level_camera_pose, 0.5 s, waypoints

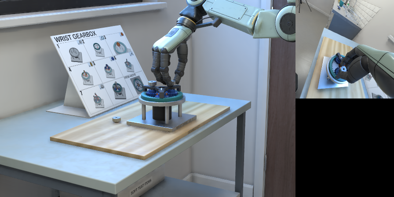R 69 306 1488, 0 100 -2, -85 -1 -53, 16, tips 19 38 148, 31 73 150, 7 73 149, -13 49 76. Camera 451, 0 24 97, 100 2 0
R517577622500600498415499447016t500500500i500500500m500500500r500500500

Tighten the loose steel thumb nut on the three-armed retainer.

R517577622499600500401499515001t503516495i498491497m500493497r500501494
